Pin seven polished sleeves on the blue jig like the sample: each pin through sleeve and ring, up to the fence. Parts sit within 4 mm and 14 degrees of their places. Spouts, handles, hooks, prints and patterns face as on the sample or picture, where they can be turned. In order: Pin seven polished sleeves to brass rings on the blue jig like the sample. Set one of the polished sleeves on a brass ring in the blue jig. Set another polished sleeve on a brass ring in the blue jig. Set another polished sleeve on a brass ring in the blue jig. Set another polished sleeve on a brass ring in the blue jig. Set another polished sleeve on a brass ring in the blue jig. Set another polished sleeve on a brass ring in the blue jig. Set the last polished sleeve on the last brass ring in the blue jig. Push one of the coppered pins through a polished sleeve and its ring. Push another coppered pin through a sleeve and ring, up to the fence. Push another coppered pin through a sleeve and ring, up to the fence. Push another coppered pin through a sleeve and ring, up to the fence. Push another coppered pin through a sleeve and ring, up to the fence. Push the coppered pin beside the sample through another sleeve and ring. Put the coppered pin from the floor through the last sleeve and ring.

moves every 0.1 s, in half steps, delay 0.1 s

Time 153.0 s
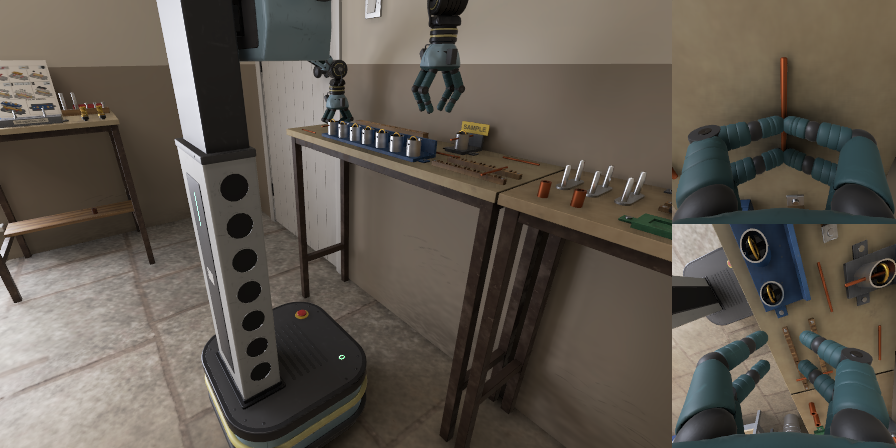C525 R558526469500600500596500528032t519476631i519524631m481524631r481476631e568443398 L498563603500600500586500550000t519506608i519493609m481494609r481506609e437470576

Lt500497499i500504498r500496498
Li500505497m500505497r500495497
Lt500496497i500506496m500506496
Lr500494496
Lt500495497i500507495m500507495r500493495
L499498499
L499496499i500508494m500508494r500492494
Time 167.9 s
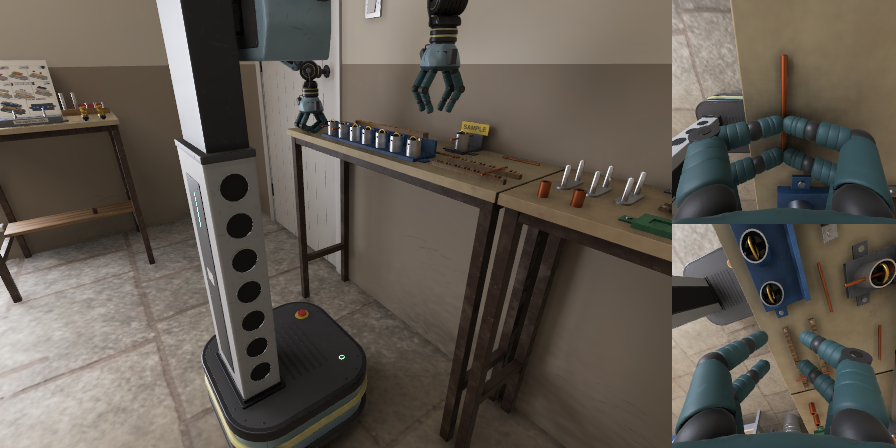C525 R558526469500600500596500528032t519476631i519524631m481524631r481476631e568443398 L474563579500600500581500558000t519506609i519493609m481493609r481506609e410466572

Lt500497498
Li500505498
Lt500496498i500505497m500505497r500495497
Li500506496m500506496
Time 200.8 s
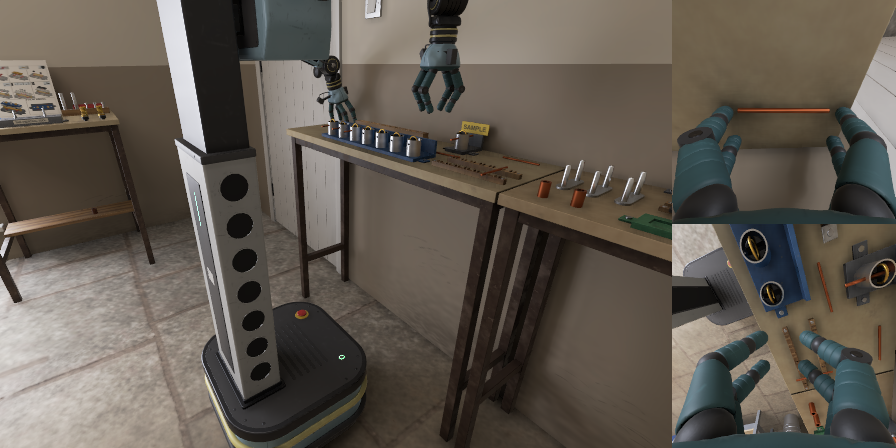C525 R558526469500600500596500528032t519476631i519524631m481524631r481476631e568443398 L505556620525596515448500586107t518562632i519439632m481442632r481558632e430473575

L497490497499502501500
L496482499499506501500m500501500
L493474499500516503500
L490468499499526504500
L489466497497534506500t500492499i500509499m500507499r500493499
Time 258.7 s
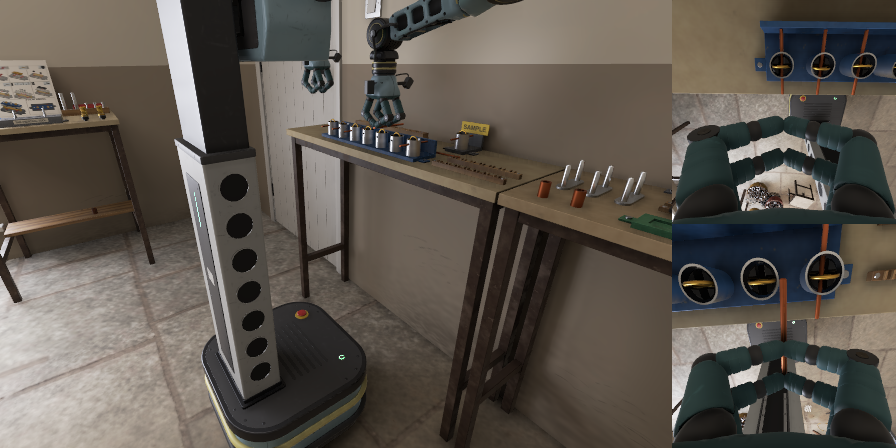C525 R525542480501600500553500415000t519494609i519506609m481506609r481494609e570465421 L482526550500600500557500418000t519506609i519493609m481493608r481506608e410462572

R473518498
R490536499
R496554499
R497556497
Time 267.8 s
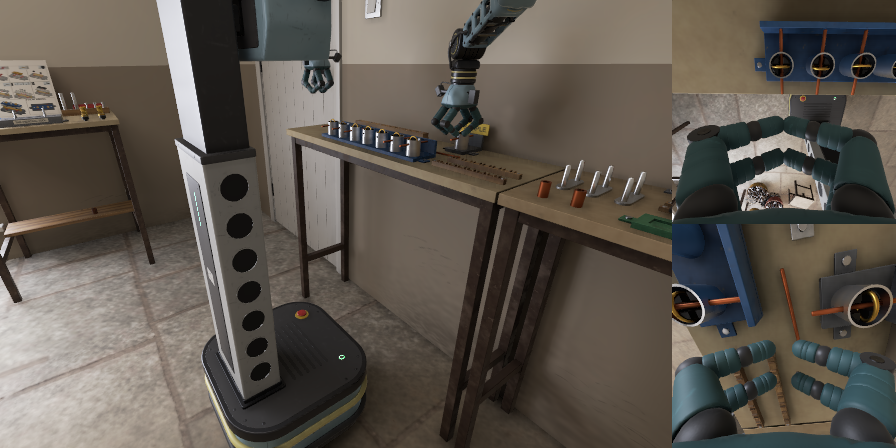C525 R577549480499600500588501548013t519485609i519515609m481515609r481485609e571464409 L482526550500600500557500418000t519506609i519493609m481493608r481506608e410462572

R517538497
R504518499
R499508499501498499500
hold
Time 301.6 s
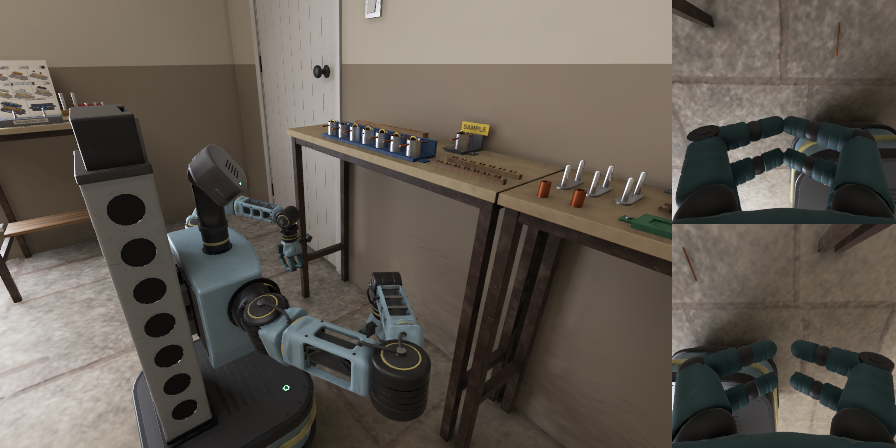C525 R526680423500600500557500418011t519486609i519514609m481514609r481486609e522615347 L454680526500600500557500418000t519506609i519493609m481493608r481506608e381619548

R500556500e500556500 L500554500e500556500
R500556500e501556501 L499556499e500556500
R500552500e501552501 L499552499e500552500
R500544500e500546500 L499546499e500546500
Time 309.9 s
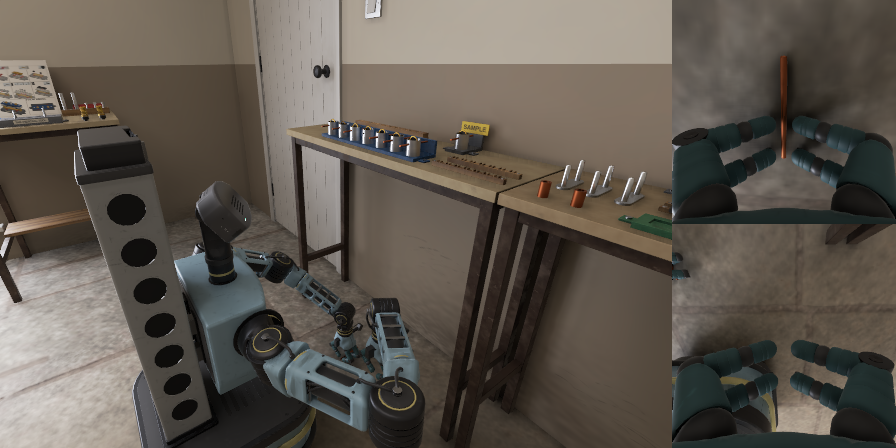C525 R526698423500600500557500418011t519486609i519514609m481514609r481486609e521635347 L503768504500600500565500424013t519515609i519485609m481485609r481515609e441672521

Lt500495500i500505500m500505500r500495500
Lt500495500i500505500m500505500r500495500
Lt500495500i500505500m500505500r500495500
Lt500495500i500505500m500505500r500495500
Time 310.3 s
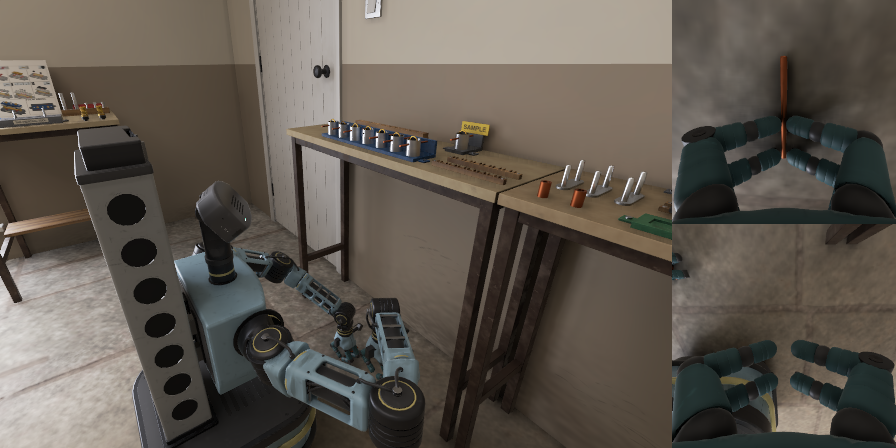C525 R526698423500600500557500418011t519486609i519514609m481514609r481486609e521635347 L503768504500600500565500424002t519509609i519491609m481490609r481510609e441672521

Lt500499499i500501499m500500499r500499499
L499500501t500498497i500503497m500503497r500497497
hold
Lt500497499i500504498m500504498r500496498
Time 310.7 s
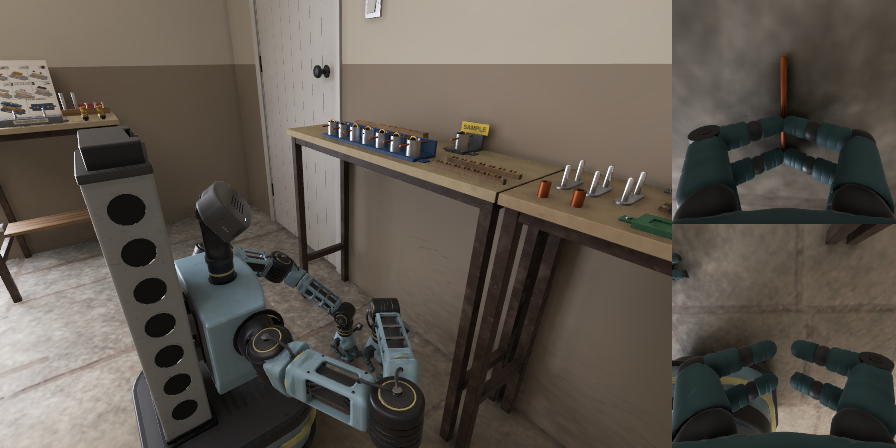C525 R526698423500600500557500418011t519486609i519514609m481514609r481486609e521635347 L503768504500600500565500424000t519506609i519493609m481493609r481507609e441672522

L500500500i500505498
Lt500496498i500505497m500505498r500496498
Li500506496m500505497r500495497
Li500507495m500506496r500494496
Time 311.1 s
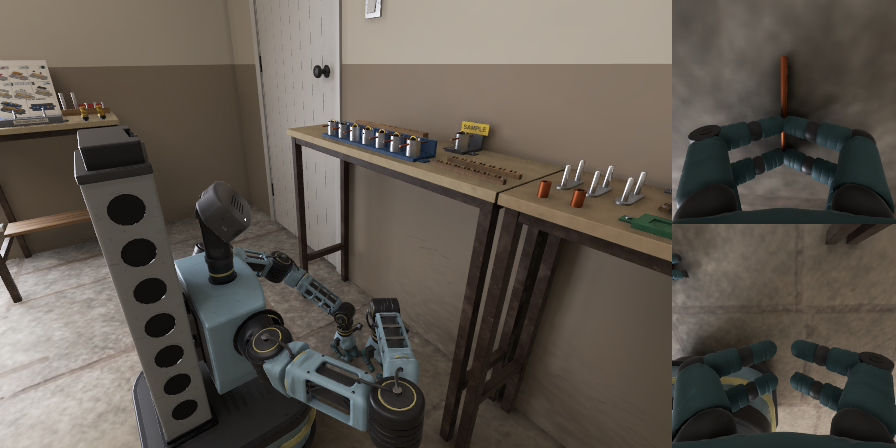C525 R526698423500600500557500418011t519486609i519514609m481514609r481486609e521635347 L503768504500600500565500424000t519506609i519493609m481494608r481506608e441672522

L500500500
L500498500t500495496i500508494m500507495r500493495
L500496500
L499494501t500494496i500509493m500508494r500492494
L496490501m500509493
L487478504t500493495i500510492r500491493
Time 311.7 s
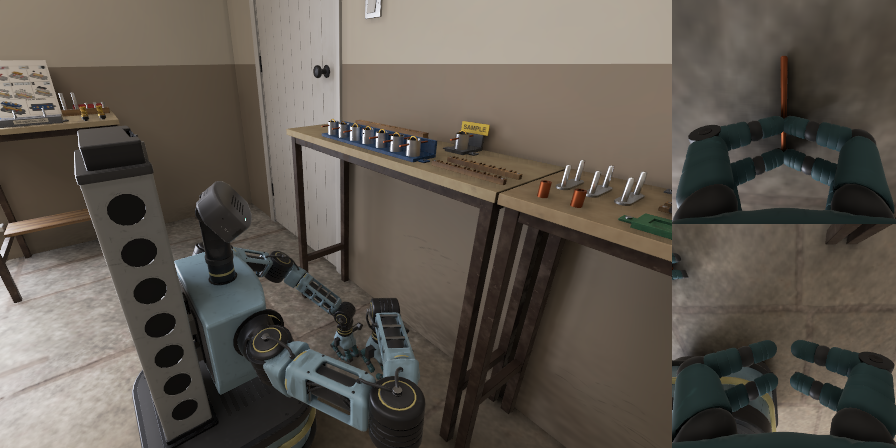C525 R526698423500600500557500418011t519486609i519514609m481514609r481486609e521635347 L503767504500600500565500424000t519506609i519494609m481494608r481506609e441672522

L477460508i500511492m500510492r500490492
L462438515499502499500
L448420521t500492494i500512490m500511491r500489491
L435408525499504501500
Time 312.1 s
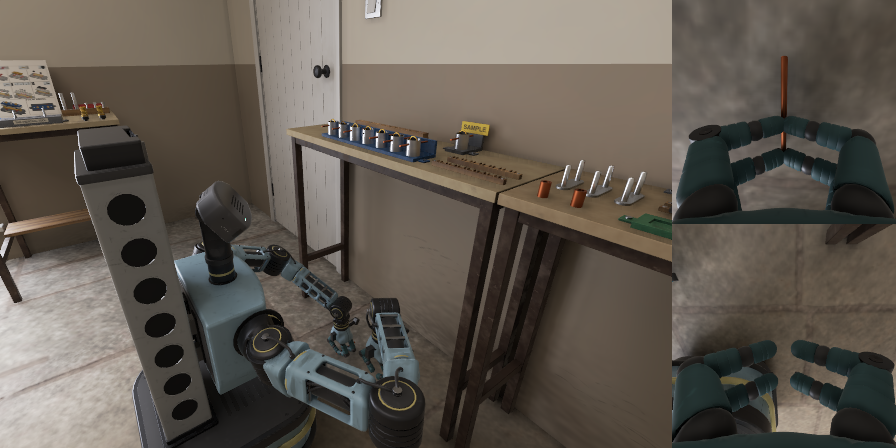C525 R526698423500600500557500418011t519486609i519514609m481514609r481486609e521635347 L499760506501600500565500424000t519506609i519494609m481494608r481506609e438668528

L429404528499504501500i500513489m500512489r500488490
L426402528499504501500
L426402528499504501500t500491493i500513488m500513489r500488489
L426402528
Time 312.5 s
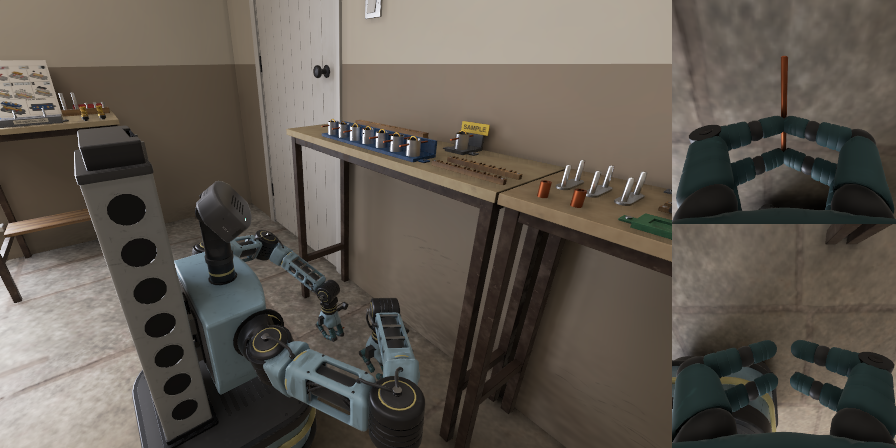C525 R526698423499600500557500418011t519486609i519514609m481514609r481486609e521635347 L489746510501600500563499423000t519506609i519494609m481494608r481506609e426659540

L426402528500504503500
L428402529500504503500
L428402529500506503500
L426402528
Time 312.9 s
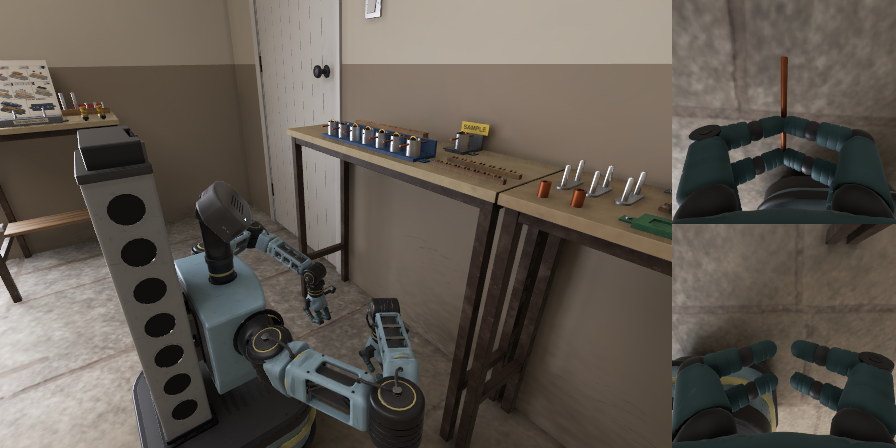C525 R526698423499600500557500418011t519486609i519514609m481514609r481486609e521635347 L475728515501600500561499421000t519506609i519494609m481494608r481506609e412650547

L426402528499504501500
L426400528499504501500
L426402528499504501500
L432406528500504503500
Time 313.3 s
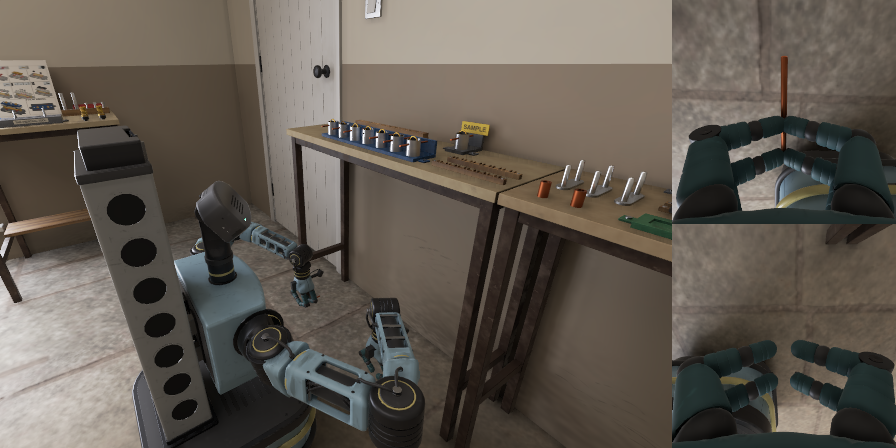C525 R526698423500600500557500418011t519486609i519514609m481514609r481486609e521635347 L463712520502600500559499420000t519506609i519494609m481494608r481506609e396643550

L439416524500504503500
L452434519
L467456512
L482476507
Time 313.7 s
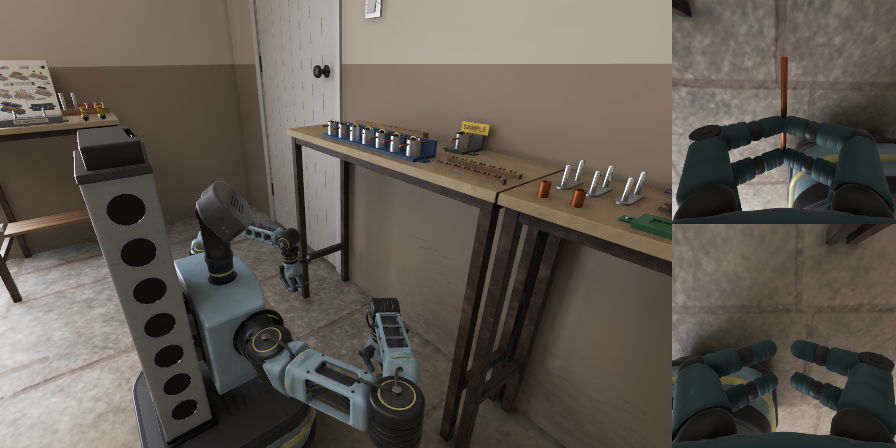C525 R526698423500600500557500418011t519486609i519514609m481514609r481486609e521635347 L454699524501600500558499418000t519506609i519494609m481494608r481506609e382639548

hold
hold
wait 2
R500498500 L500496500
R500492500e500494500 L500492500e500488500
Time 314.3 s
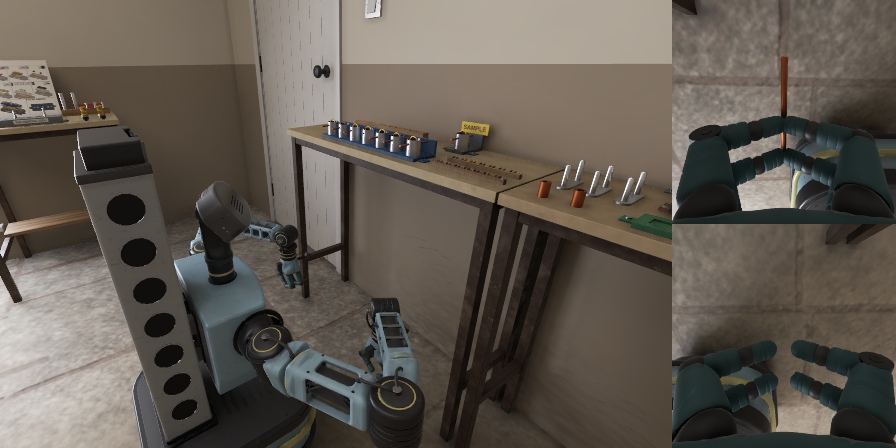C525 R526698423500600500557500418011t519486609i519514609m481514609r481486609e521635347 L452697524500600500558500418000t519506609i519494609m481494608r481506609e379638548

R500484500e500486500 L500484500e500480500
R499476499e500476500 L500476500e500472500
R499468499e500466500 L499466499e500464500
R499458499e500458500 L499458499e500458500
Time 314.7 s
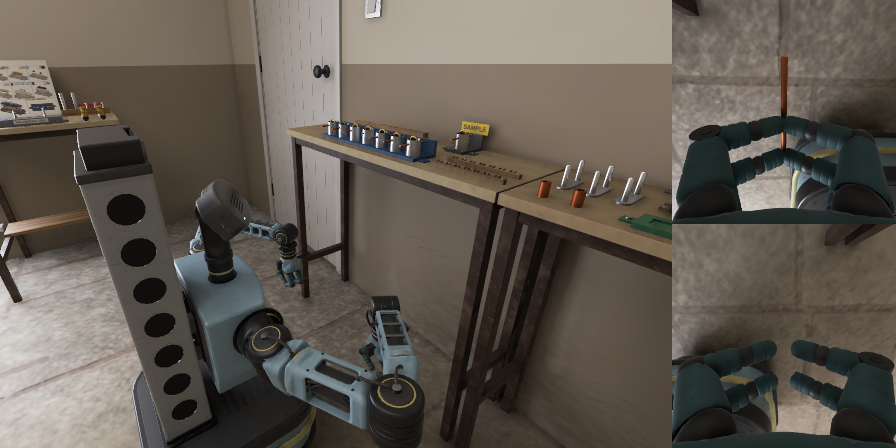C525 R526696423500600500557500418011t519486609i519514609m481514609r481486609e521633347 L452695524500600500558500418000t519506609i519494609m481494608r481506609e379636548

R500450500e500454500 L499450499e500454500
R500446500e500456500 L500446500e499454501
R500446500e500456500 L500446500e500454500
R500452500e500458500 L500452500e501456501
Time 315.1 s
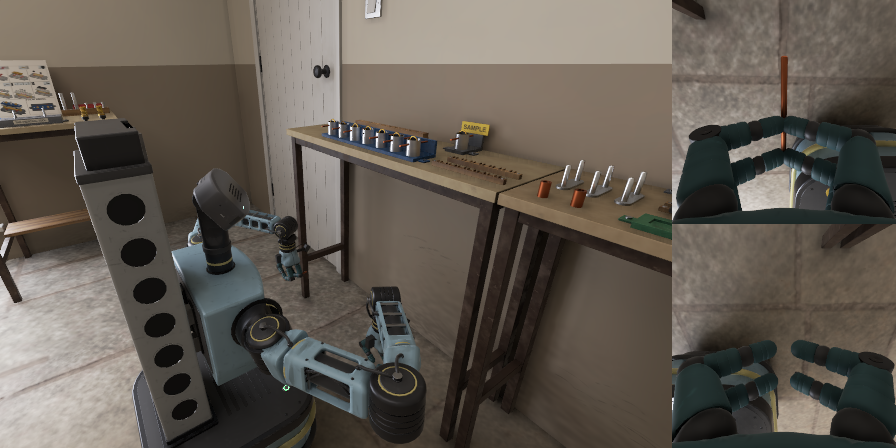C525 R526688423500600500557500418011t519486609i519514609m481514609r481486609e521626347 L452687524500600500558500418000t519506609i519494609m481494608r481506609e379628548

R500454500e501456501 L500454500e500458500
R500454500e501454501 L500454500e500456500
R499450499e500450500 L499450501t500491494m500513488e500452500
R499448499e500448500 L497448500e500448500
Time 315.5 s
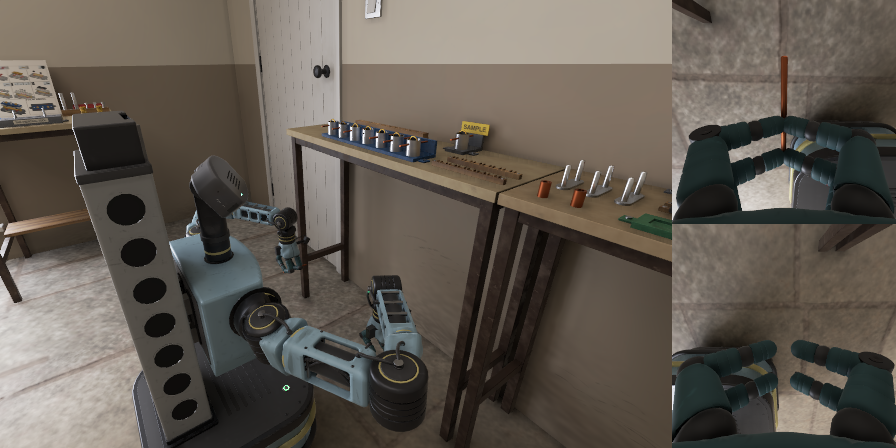C525 R526680423500600500557500418011t519486609i519514609m481514609r481486609e521619347 L452679524500600500558500418000t519506609i519494609m481494608r481506609e379621548

R499446499e500446500 L499446499e500446500
R499444501e501446501 L499444499e500446500
R499446501e501446501 L500446500e501448501
R500446500e501446501 L500446500e500446500
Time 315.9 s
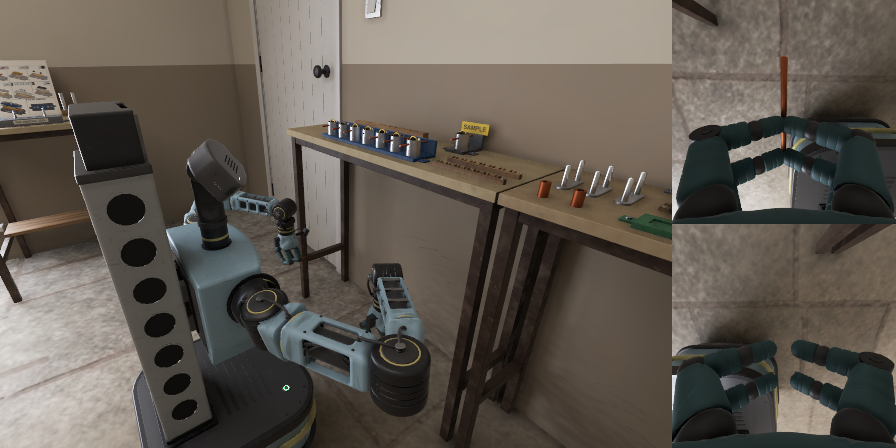C525 R526672423500600500557500418011t519486609i519514609m481514609r481486609e521610347 L452671524500600500558500418000t519506609i519494609m481494608r481506609e379612548

R499444499e500442500 L500444500e500442500
R500444500e500442500 L499444499e500442500
R500446500e500448500 L499446499e500448500
R500454500e501456501 L499454499e500454500
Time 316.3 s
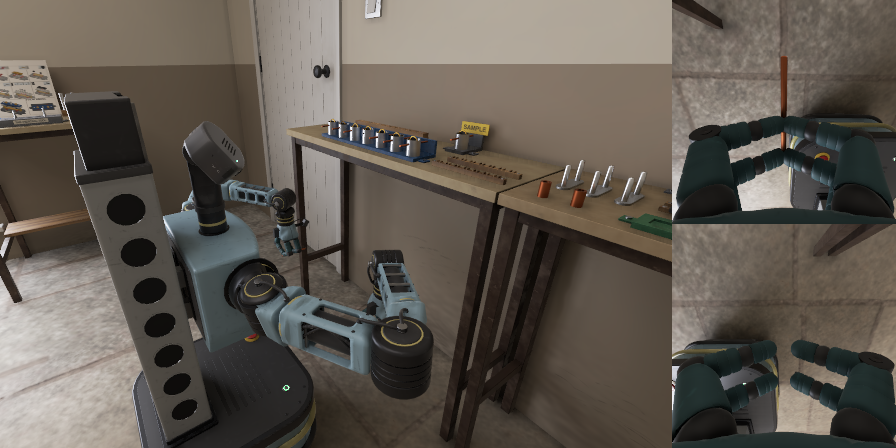C525 R526662423500600500557500418011t519486609i519514609m481514609r481486609e521600347 L452661524500600500558500418000t519506609i519494609m481494608r481506609e379603548

R499452499e500454500 L500452500e501454501
R499450499e500450500 L500450500e501450501
R499444499e500446500 L500444500e500446500
R500448500e501448501 L499448499e500448500
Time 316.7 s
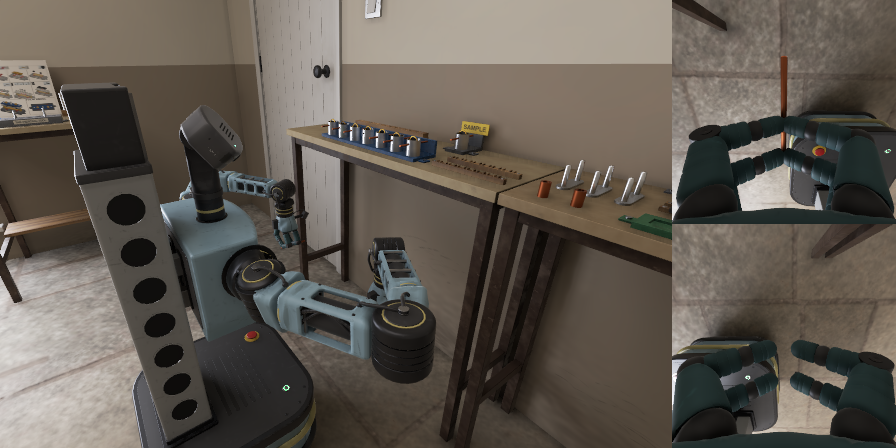C525 R526654423500600500557500418011t519486609i519514609m481514609r481486609e521592347 L452653524500600500558500418000t519506609i519494609m481494608r481506609e379595548

R500446500e501448501 L499446499e500448500
R499444499e501444501 L500444500e500446500
R499440499e500442500 L500440500e500442500
R499444499e500444500 L500444500e500444500
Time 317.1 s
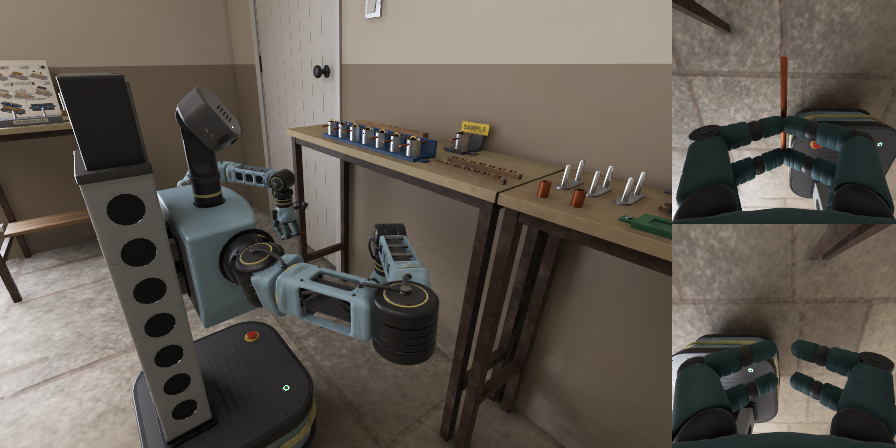C525 R526645423500600500557500418011t519486609i519514609m481514609r481486609e521583347 L452644524500600500558500418000t519506609i519494609m481494608r481506609e379586548

R500448500e501448501 L499448499e500446500
R500448500e501446501 L499448499e500446500
R500444500e501444501 L499444499e500444500
R499440499e501442501 L499440499e500442500
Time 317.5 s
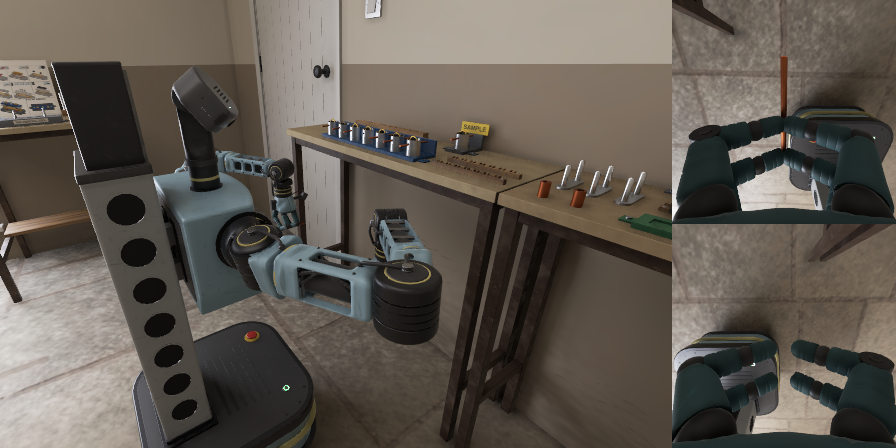C525 R526636423500600500557500418011t519486609i519514609m481514609r481486609e521574347 L452635524500600500558500418000t519506609i519494609m481494608r481506609e379577548

R499440499e500442500 L500440500e500442500
R499444499e501444501 L500444500e500444500
R499444501e501444501 L500444500e500444500
R499446501e501446501 L499446499e500448500
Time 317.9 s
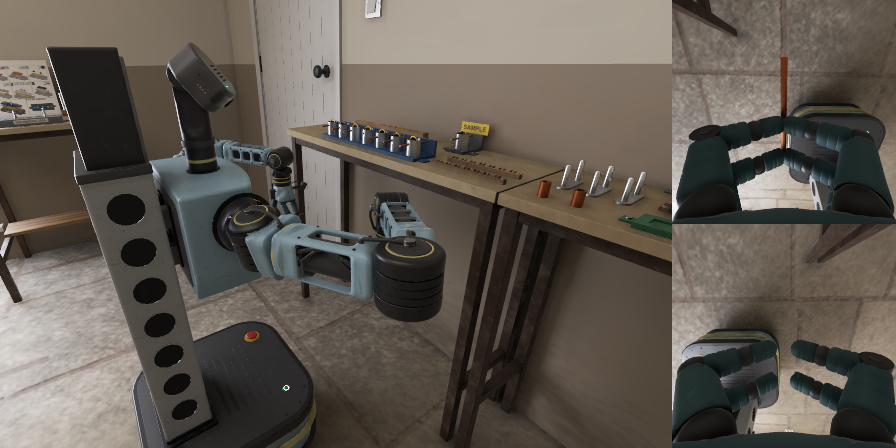C525 R526626423500600500557500418011t519486609i519514609m481514609r481486609e521565347 L452625524500600500558500418000t519506609i519494609m481494608r481506609e379567548

R500450500e501450501 L499450499e500450500
R499450499e500450500 L499450499e500450500
R499452499e500452500 L499452501e500452500
R499454499e500454500 L500454500e500454500
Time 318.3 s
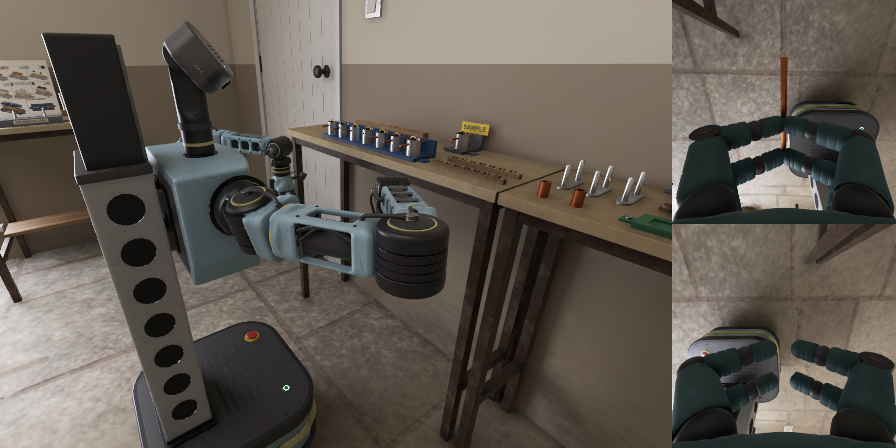C525 R526618423500600500557500418011t519486609i519514609m481514609r481486609e521556347 L452616524500600500558500418000t519506609i519494609m481494608r481506609e379559548

R499460499e501460501 L499458499e500460500
R499466499e501458501 L499466499e501460501
R499476499e501466501 L499476499e503468500
R500486500 L499486499e503478500
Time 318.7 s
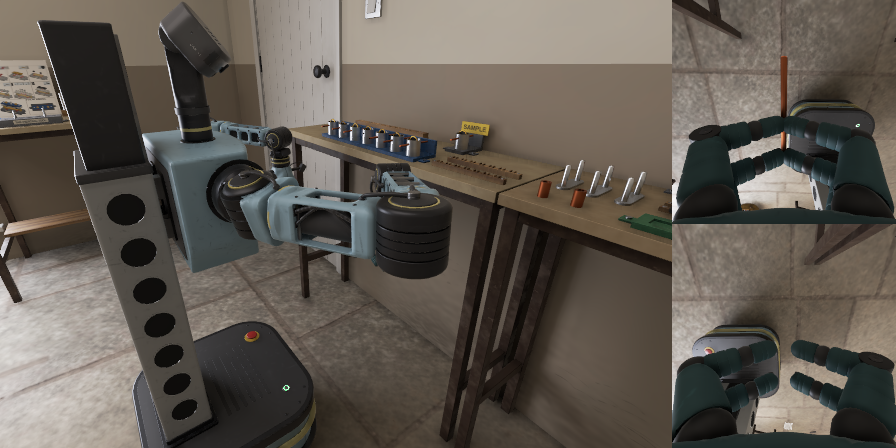C525 R526611423500600500557500418011t519486609i519514609m481514609r481486609e521549347 L452609524500600500558500418000t519506609i519494609m481494608r481506609e379551548

hold
R500496500
hold
hold
R499496499
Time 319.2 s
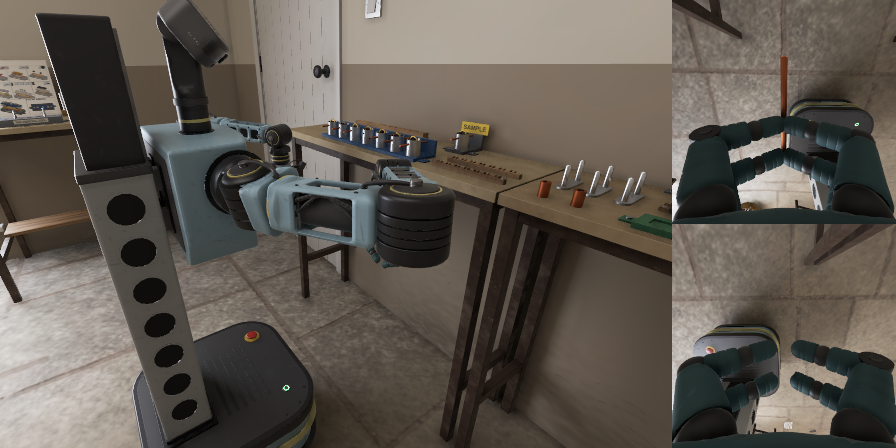C525 R526609423500600500557500418011t519486609i519514609m481514609r481486609e522546347 L452608524500600500558500418000t519506609i519494609m481494608r481506609e379549548

R499492499 L499494501
R499486499e500490500 L499486501e500488500
R499478499e501480501 L500476500e500478500
R499468499e501468501 L499468499e501468499
R499460499e501460501 L499460499e501460499
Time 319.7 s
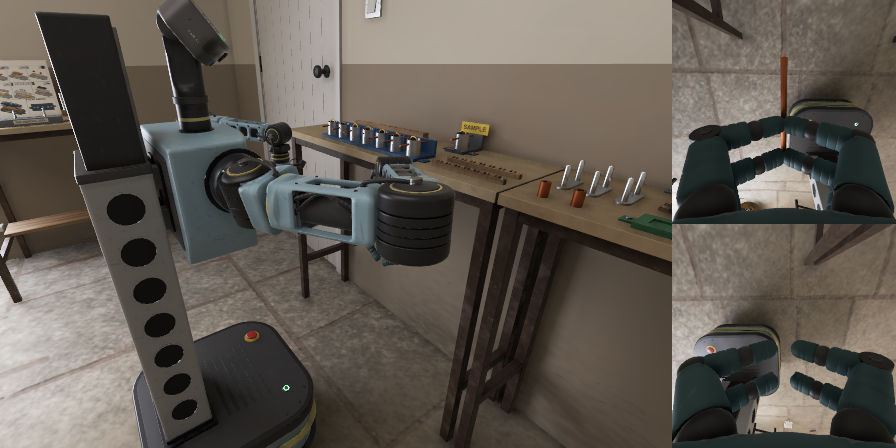C525 R526607423500600500557500418011t519486609i519514609m481514609r481486609e521545347 L452606524500600500558500418000t519506609i519494609m481494608r481506609e379547548

R499452499e501452501 L499452499t500492494m500514487r500488490e501452501
R499444499e501444501 L499442499e501444501
R499436499e501438501 L499436499e501440501
R500428500e501436501 L500428500e500436500
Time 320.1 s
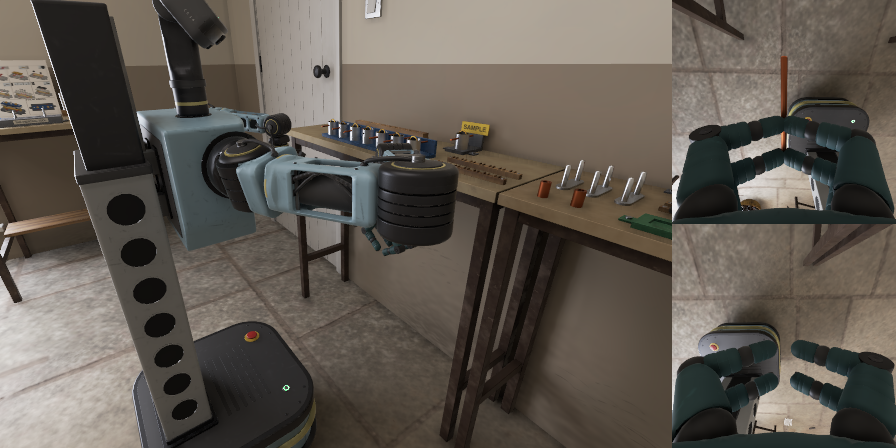C525 R526600423500600500557500418011t519486609i519514609m481514609r481486609e521537347 L452599524500600500558500418000t519506609i519494609m481494608r481506609e379540548

R499428501e501438501 L500428500e500436500
R500434500e501440501 L500434500e501440501
R499438499e501440501 L499438499e501442501
R499440499e500440500 L499440499e500442500
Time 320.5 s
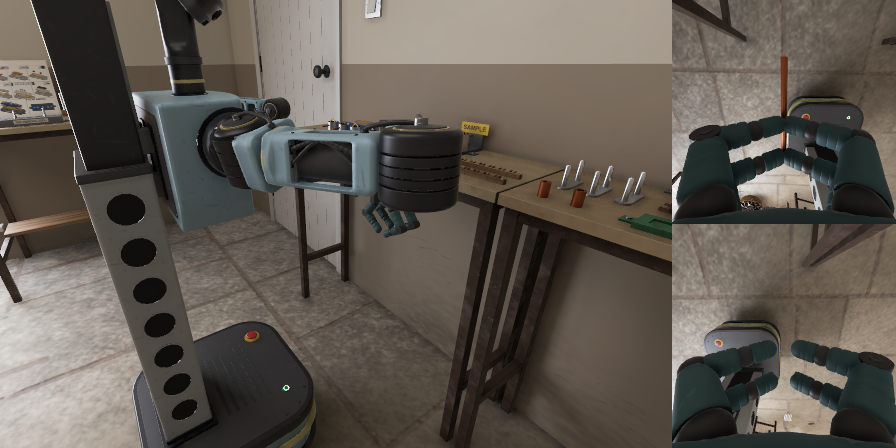C525 R526588423500600500557500418011t519486609i519514609m481514609r481486609e521527347 L452587524500600500558500418000t519506610i519494609m481494608r481506609e379529548

R499444499e501444501 L499444499e500444500
R497440500e501444501 L499440499e500442500
R499440499e501442501 L499440499e500442500
R499442499e501440501 L499442499e500440500
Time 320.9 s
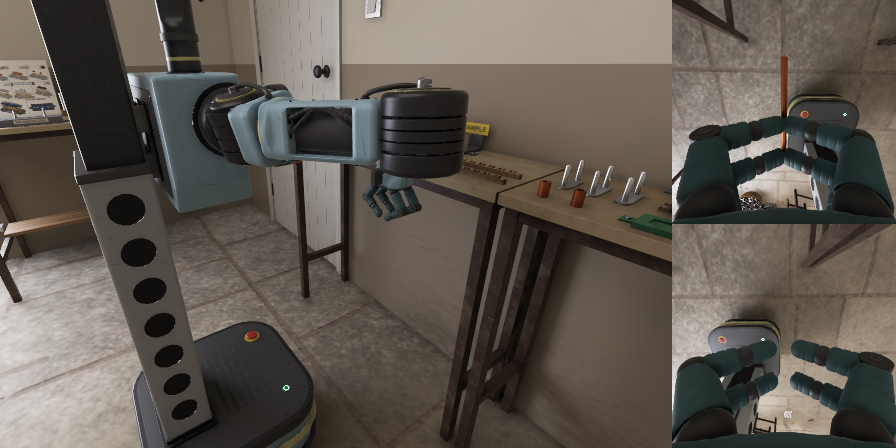C525 R526579423500600500557500418011t519486609i519514609m481514609r481486609e521517347 L452577524500600500558500418000t519506610i519494609m481494608r481506609e379520548

R499442499e501440501 L499442499e500442500
R499440499e501440501 L499440499e500440500
R500438500e501440501 L499438499e500440500
R500438500e501440501 L497438500e500440500
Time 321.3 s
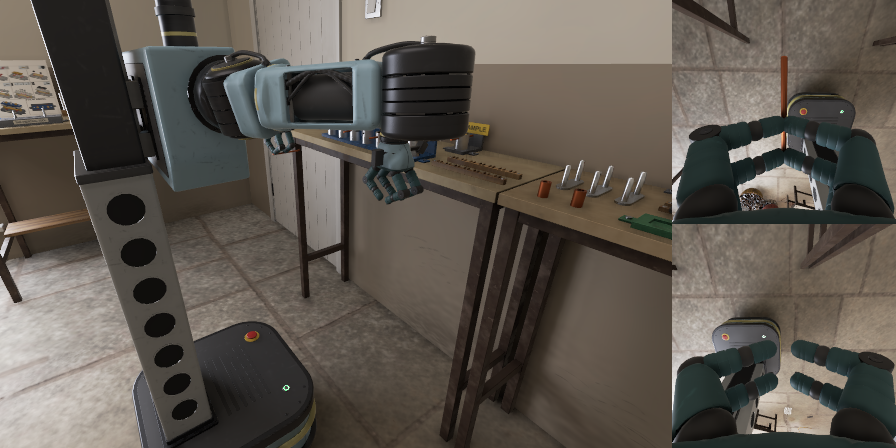C525 R526569423500600500557500418011t519486609i519514609m481514609r481486609e521507347 L452568524500600500558500418000t519506610i519494609m481494608r481506609e379510548

R499438499e501440501 L497438500e500440500
R497438500e501440501 L499438499e501440501
R497440500e501440501 L499440499e503440500
R499440499e501440501 L499440499e503440500
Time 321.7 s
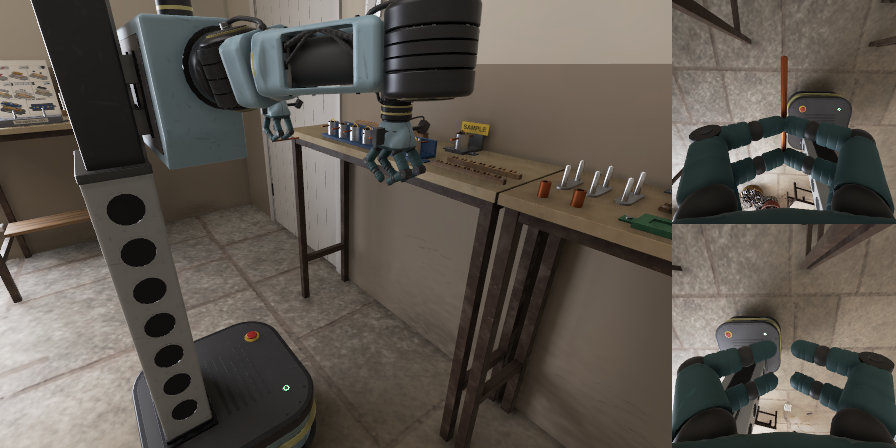C525 R526560423500600500557500418011t519486609i519514609m481514609r481486609e521497347 L452559524500600500558500418000t519506610i519494609m481494608r481506609e379500548

R499440499e501440501 L499440499e501440501
R499440499e501440501 L499440499e501440501
R499440499e501440501 L499440499e501440501
R499442499e501442501 L499442499e501442501
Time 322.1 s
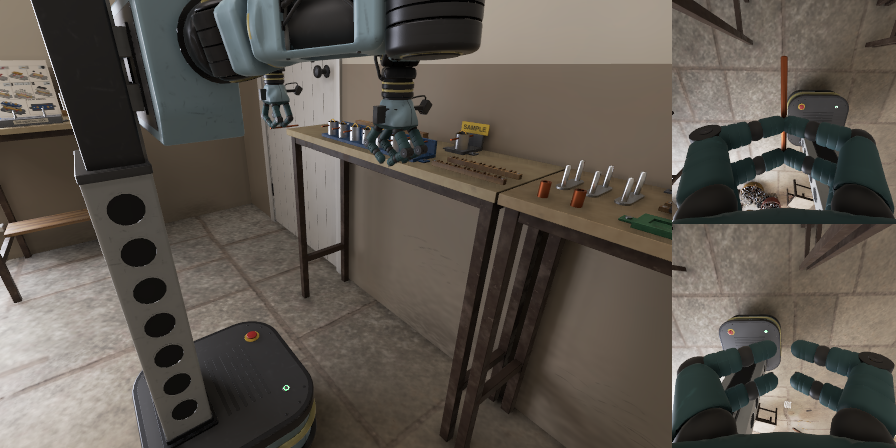C525 R526549423500600500557500418011t519486609i519514609m481514609r481486609e521487347 L452547524500600500558500418000t519506610i519494609m481494608r481506609e379490548

R499442499e501442501 L500442500e501442501
R499440499e501440501 L499438499e501440501
R499438499e501440501 L499436499e500440500
R499438499e501440501 L499438499e500440500
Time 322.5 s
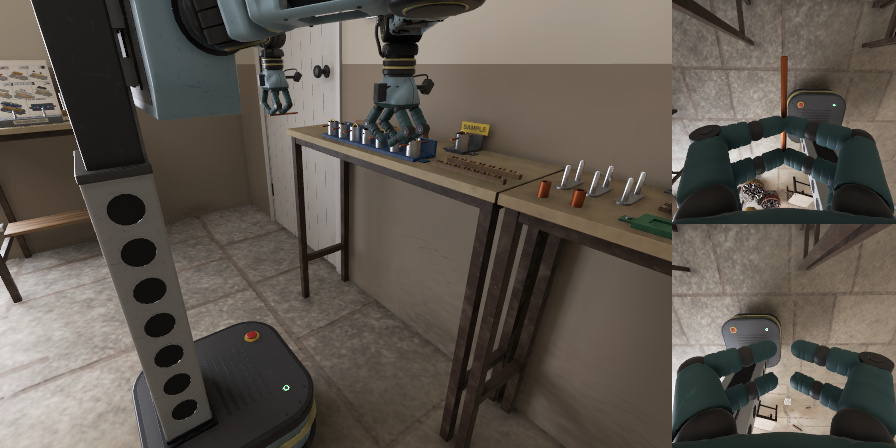C525 R526539423500600500557500418011t519486609i519514609m481514609r481486609e521477347 L452538524500600500558500418000t519506610i519494609m481494608r481506609e379480548

R499440499e501440501 L497440500e500440500
R499442499e501440501 L497442500e501440501
R497444500e501440501 L499446499e501442501
R497450500e503442503 L499452499e503442500
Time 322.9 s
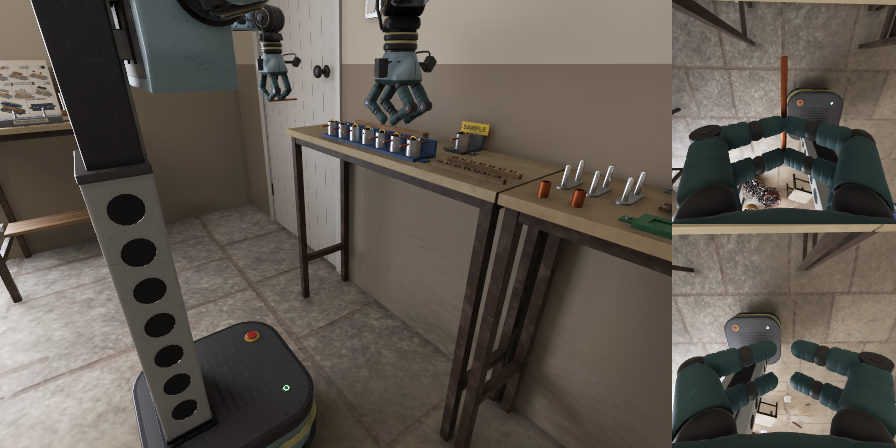C525 R526529423500600500557500418011t519486609i519514609m481514609r481486609e521467347 L452528524500600500558500418000t519506610i519494609m481494608r481506609e379470548

R499458499e501452501 L499460499e503452500
R499468499e501464501 L499468499e501464501
R499478499e501480501 L499478499e501478499
Re501488504 L499486499
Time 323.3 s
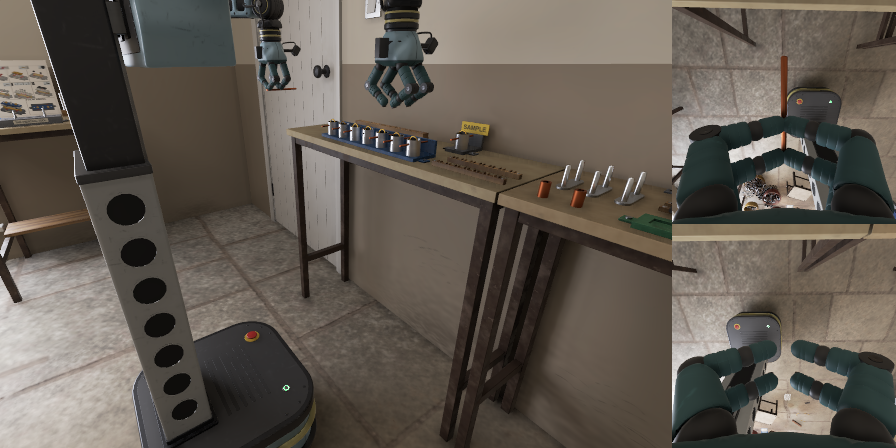C525 R526522423500600500557500418011t519486609i519514609m481514609r481486609e521459347 L452521524500600500558500418000t519506610i519494609m481494608r481506609e379462548

Li500513489r500487489
hold
hold
hold
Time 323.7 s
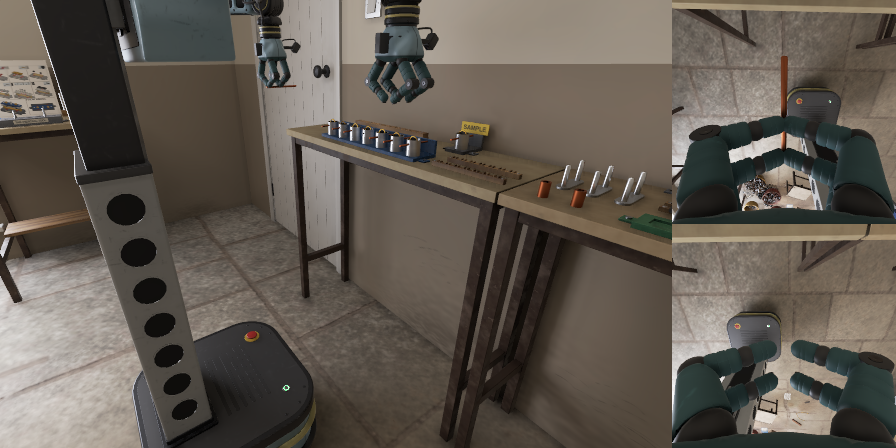C525 R526520423500600500557500418011t519486609i519514609m481514609r481486609e521457347 L452519524500600500558500418000t519506610i519494609m481494608r481506609e379460548

B505500500
B515500500
B527500500
B538500500
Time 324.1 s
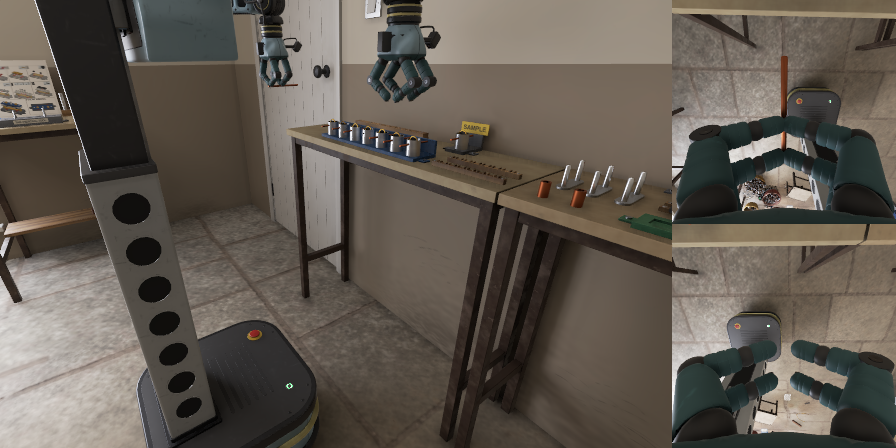C525 R529520425500600500557500418011t519486609i519514609m481514609r481486609e524457349 L454519526501600500558500418000t519506610i519494609m481494608r481506609e381460549

B546500500
B551500501
B552501501
B551501500
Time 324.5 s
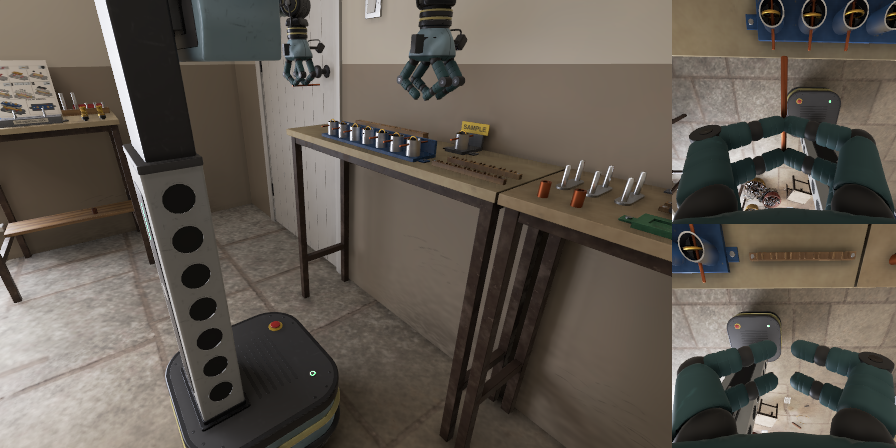C525 R546521437499600500558500418011t519486609i519514609m481514609r481486609e539457360 L472519538500600500558500418000t519506610i519494609m481494608r481506609e397460560

B548500500
B542500500
B532500500
B521500500
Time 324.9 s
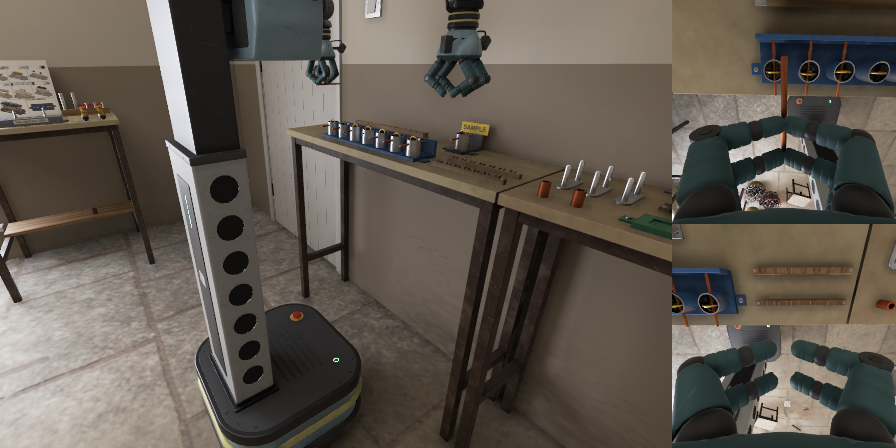C525 R563521449499600500558500418011t519486609i519514609m481514609r481486609e556457372 L488519550500600500558500418000t519506610i519494609m481494608r481506609e413460572

L493496496 B510500500
hold
hold
hold
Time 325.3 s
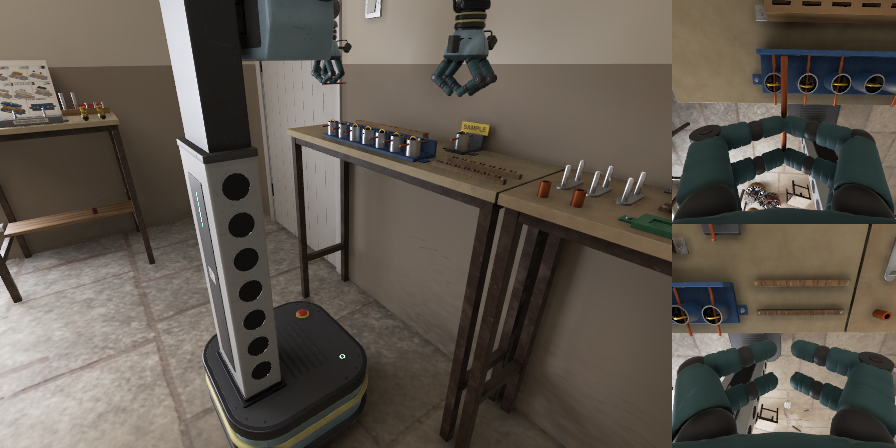C525 R565520451500600500557500418011t519486609i519514609m481514609r481486609e560458375 L491519552500600500558500418000t519506610i519494609m481494608r481506609e417460575

hold
hold
hold
hold
